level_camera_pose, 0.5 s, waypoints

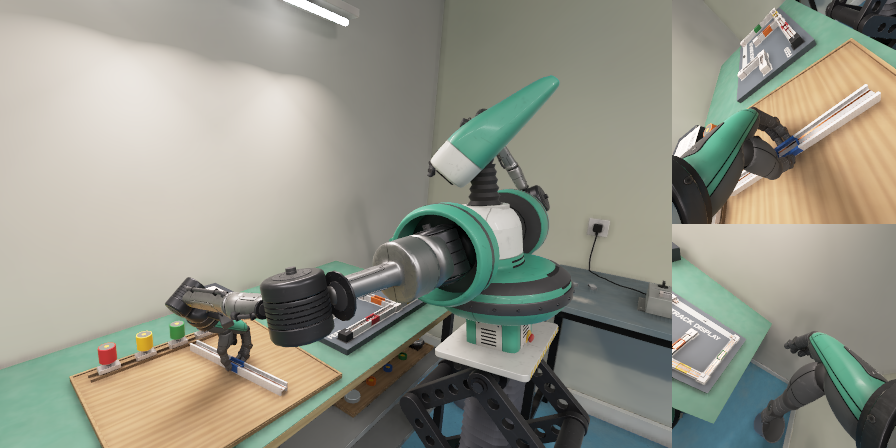R 394 85 1295, 0 100 0, -75 0 66, 96, tips 15 -12 123, 21 106 124, 4 106 125, -13 107 122, -28 104 102. L -223 503 760, 0 100 0, -57 0 -82, 18, tips 15 -31 124, 23 -64 125, 6 -64 125, -10 -40 63, -21 -40 57. Base. Camera 1351, 1 21 98, 100 -3 0
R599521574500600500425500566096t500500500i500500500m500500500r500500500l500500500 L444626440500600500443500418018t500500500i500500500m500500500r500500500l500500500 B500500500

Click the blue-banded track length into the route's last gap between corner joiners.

L444626440500600500443500418003t503471487i498514495m499516492r500499495l500499496
